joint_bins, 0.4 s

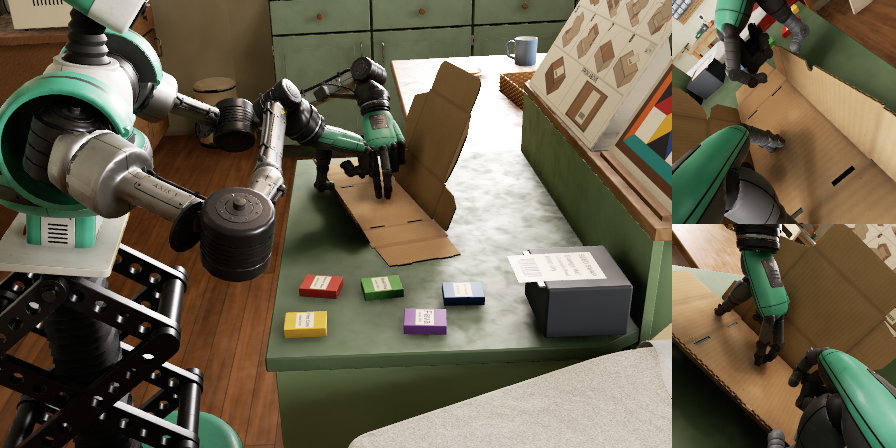R joints 78 38 -68 125 40 -83 59, 485 -11 63, 12 5 -99, 93 33 13, 32, tips 16 14 107, 16 78 108, 6 44 74, -10 40 66, -22 39 60. L joints 61 27 -31 83 78 -93 -55, 559 112 15, 3 -2 -100, -2 100 -2, 96, tips 15 13 123, 24 -106 124, 7 -108 125, -10 -40 66, -21 -39 60. Torso joints 183. Base. Camera 336 -1266 567, 9 90 -42, 99 -12 -5

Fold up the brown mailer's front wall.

129 137 126 151 129 118 140 81 128 128 128 128 128 128 128 128 128 128 128 128 128 128 128 127 129 128 130 128 128 129 255 128 128 128 128 128 128 127 129 128 128 128 128 128 128 128 128 128 128 128
